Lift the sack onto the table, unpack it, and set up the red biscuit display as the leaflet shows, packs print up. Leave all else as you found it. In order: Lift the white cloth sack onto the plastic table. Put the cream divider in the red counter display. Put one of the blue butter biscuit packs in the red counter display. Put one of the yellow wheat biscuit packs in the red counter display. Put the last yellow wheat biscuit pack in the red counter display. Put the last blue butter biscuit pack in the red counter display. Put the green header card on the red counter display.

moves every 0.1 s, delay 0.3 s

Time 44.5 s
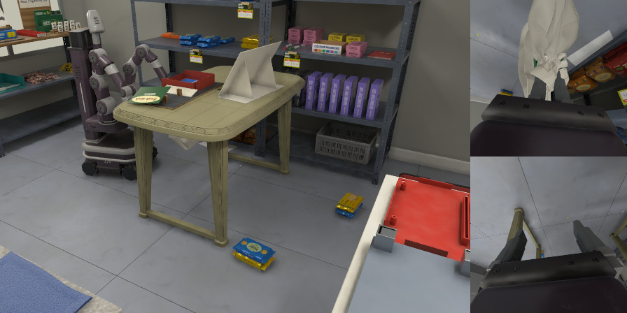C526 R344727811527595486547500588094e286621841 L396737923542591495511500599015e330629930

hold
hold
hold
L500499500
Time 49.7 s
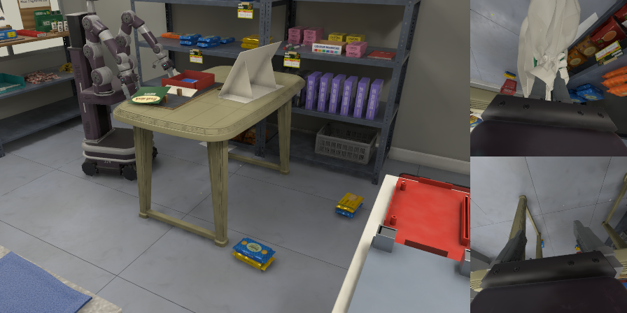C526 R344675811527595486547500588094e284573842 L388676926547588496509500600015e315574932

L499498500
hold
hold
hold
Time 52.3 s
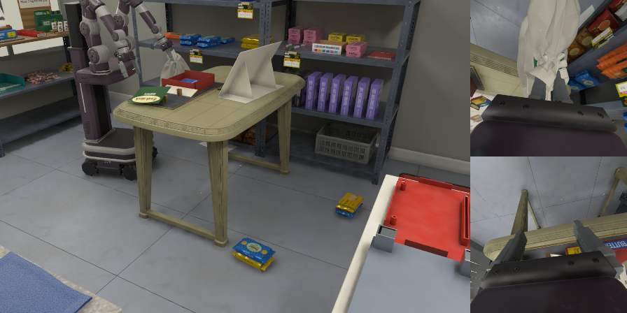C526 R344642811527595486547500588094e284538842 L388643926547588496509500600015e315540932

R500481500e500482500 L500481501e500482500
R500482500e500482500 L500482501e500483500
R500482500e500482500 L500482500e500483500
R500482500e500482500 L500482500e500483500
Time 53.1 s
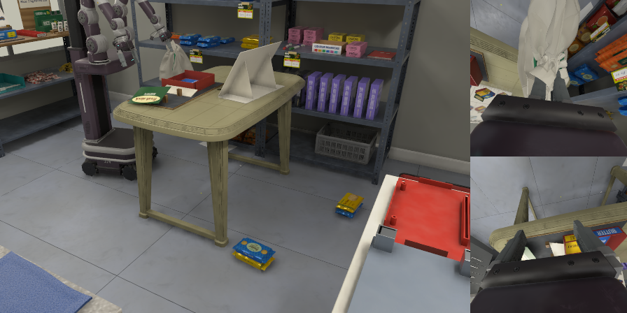C526 R344626811527595486547500588094e284523842 L388627926547588496509500600015e315524932

R500487500e504482498 L500486500e504483500
R500491500e505487498 L500491500e504488500
hold
hold
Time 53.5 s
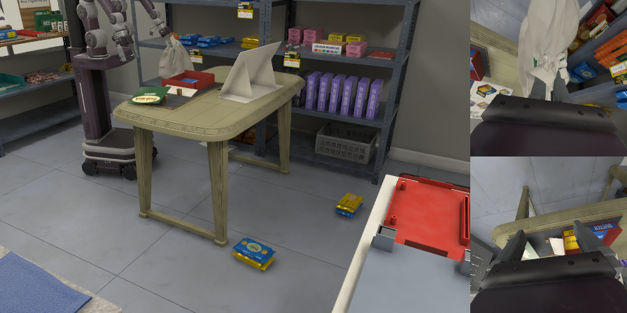C526 R344620811527595486547500588094e284515842 L388620926547588496509500600015e315517932

hold
hold
hold
L503491503500499499500
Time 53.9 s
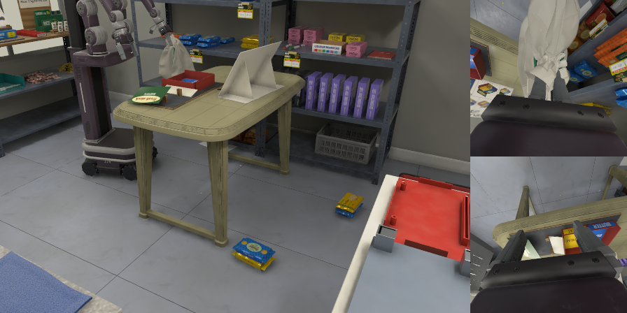C526 R344617811527595486547500588094e286511842 L388618926547588496509500600015e317514932

L506481507500498497500
L510467512500496495500
L514456516500494494500e476493502
L516448518500494493500e475492502
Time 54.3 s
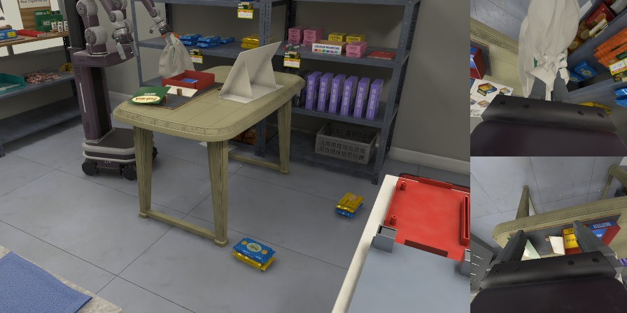C526 R344617811527595486547500588094e285511842 L389616926547588496508500600015e316513932

Re499502501 L516445519500494492500e475494500
L514447519500494492500e477497499
L512450518500494492500e481499499
L508462514500495494500
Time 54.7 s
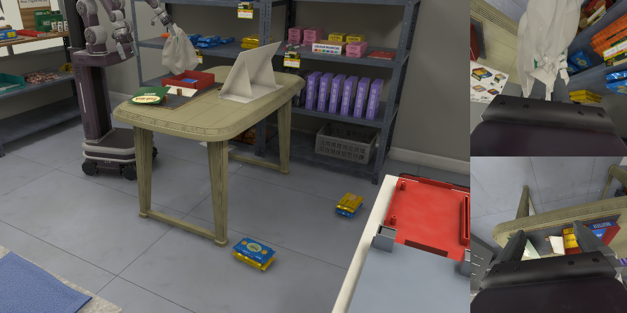C526 R344617811527595486547500588094e286510841 L394599932555584499502500600015e306511933

L505476509
L503488504500499498500
L501496502500499499500
hold
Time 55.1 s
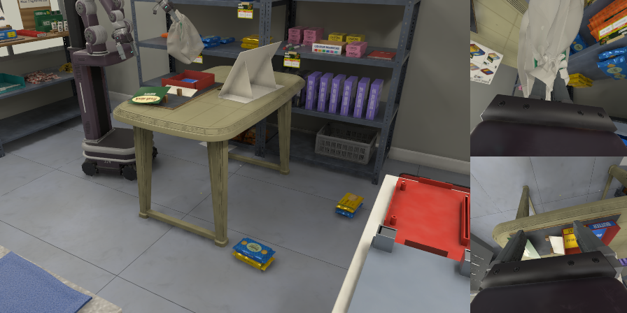C526 R344617811527595486547500588094e286511842 L399579939563577503494500600015e298510932

L500499500
hold
hold
hold
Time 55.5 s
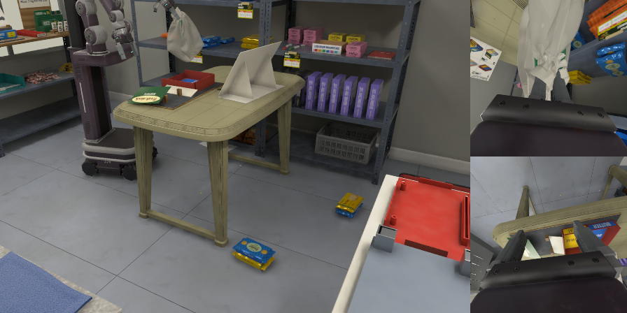C526 R344617811527595486547500588094e286511842 L400576940564577504493500600015e297510932

hold
hold
hold
R500500500
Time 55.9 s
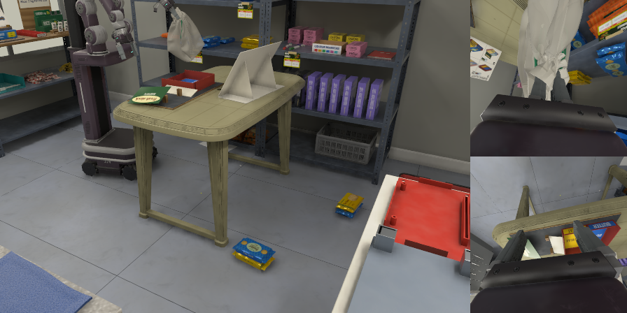C526 R344617811527595486547500588094e286511842 L400576940564577504493500600015e297510932

R500502500 L500501500
R500503500e499503500 L500502500e500503500
hold
hold
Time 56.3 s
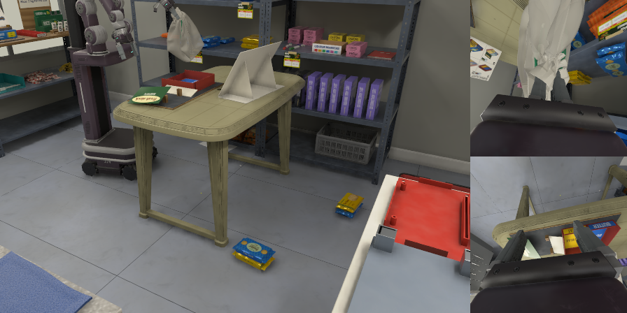C526 R344617811527595486547500588094e286511842 L400576940564577504493500600015e297510932

L499499501
hold
hold
hold
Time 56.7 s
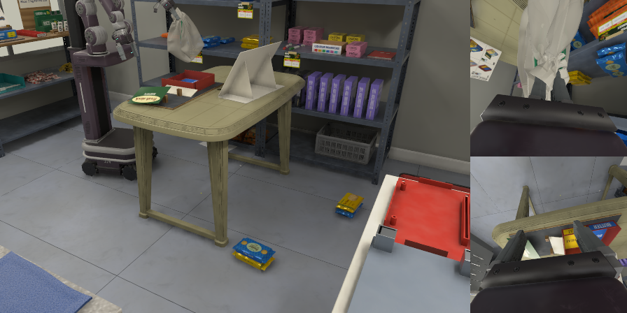C526 R344617811527595486547500588094e286512842 L400576940564577504493500600015e297511932

L500499500
hold
B502499500
B509496500
R500500500 B519491500
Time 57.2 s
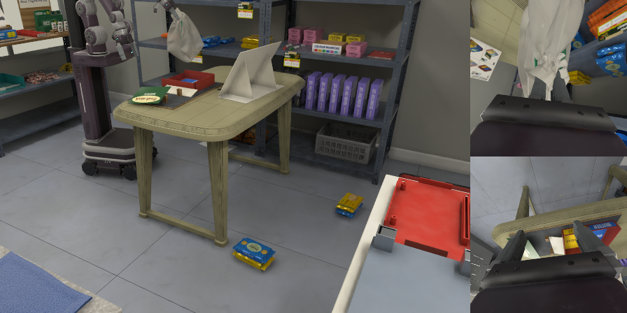C526 R344618811527595486547500588094e286512842 L400576940564577504493500600015e297511932

B530486500
B540481499
B549477499
B554475500
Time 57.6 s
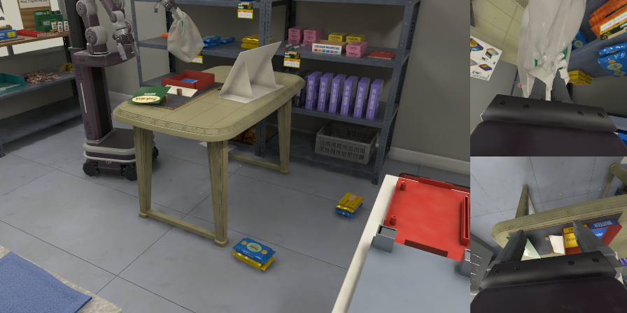C526 R346617810528595485547500588094e289512839 L401576939564576504493501600015e301511930

B557474500
B557473499
B555474499
B551476500
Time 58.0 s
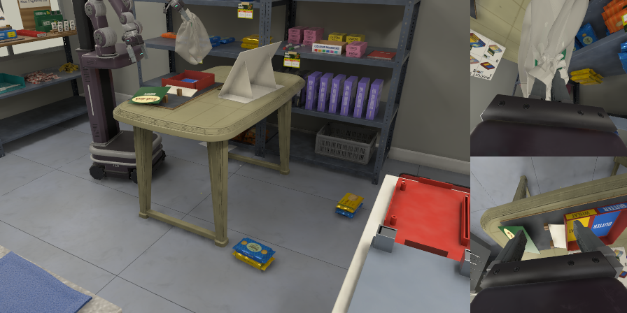C526 R365618796527595485547500588094e307512826 L421576924564577504493500600015e319511917

B545479500
B536483500
B526488500
B515493500
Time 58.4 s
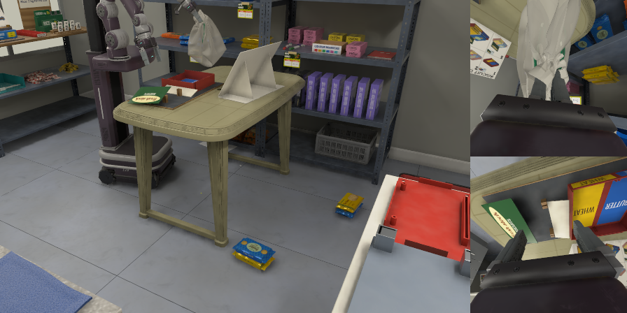C526 R387618780527595486547500588094e328512810 L443577908564577504493500600015e340511901

hold
hold
hold
hold
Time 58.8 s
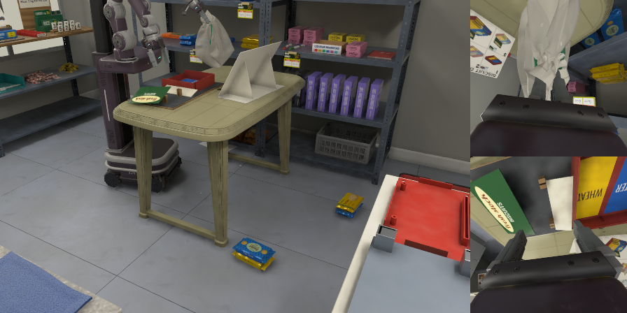C526 R398618772527595486547500588094e339512803 L454577900564577504493500600015e350511893

hold
hold
hold
hold
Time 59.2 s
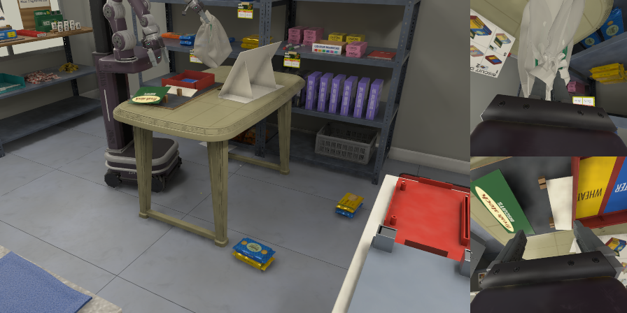C526 R397617772527595485548500588094e339512802 L453576901564577504493501600015e351511893

hold
hold
hold
hold
